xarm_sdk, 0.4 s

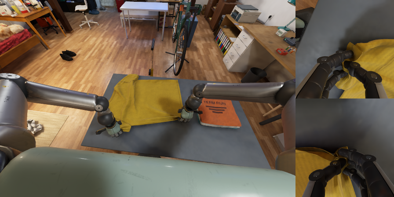R 457 -222 31, 0 0 -100, -100 -6 0, 0, tips 0 -6 144, 23 -3 143, 0 12 147, -23 -2 145. L 318 234 33, 0 0 -100, 88 48 0, 0, tips 0 7 143, 23 8 143, 0 -11 148, -23 3 144. Base. Head 5 55. Camera 127 6 734, 57 5 -82, 9 -100 0
right.set_servo_cartesian([456.8, -222.5, 30.5, -180.0, 0.2, -86.8])
right.set_gripper_position(2)
right.move_thumb(0.0, -5.9, 144.0)
right.move_index(23.0, -2.8, 143.2)
right.move_middle(0.0, 12.1, 147.5)
right.move_ring(-23.0, -2.1, 144.7)
left.set_servo_cartesian([318.1, 233.6, 33.0, 179.9, 0.1, 118.6])
left.set_gripper_position(0)
left.move_thumb(0.0, 7.0, 143.5)
left.move_index(23.0, 8.2, 142.7)
left.move_middle(0.0, -10.6, 147.6)
left.move_ring(-23.0, 3.2, 144.0)
base.move(0.0, 0.0, 0.0)
head.move(5.0, 54.9)

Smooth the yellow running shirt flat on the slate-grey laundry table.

right.set_servo_cartesian([438.1, -230.8, 30.2, -180.3, 0.3, -90.0])
right.set_gripper_position(0)
right.move_thumb(0.0, 8.4, 136.4)
right.move_index(23.0, -4.5, 142.5)
right.move_middle(0.0, -0.3, 142.8)
right.move_ring(-23.0, -6.2, 141.9)
left.set_servo_cartesian([318.2, 230.4, 33.4, 179.4, 0.3, 119.1])
left.move_thumb(0.0, -6.0, 136.5)
left.move_index(23.0, 8.7, 142.5)
left.move_middle(0.0, 2.5, 142.5)
left.move_ring(-23.0, 5.7, 142.8)
base.move(-0.1, 0.0, 0.0)
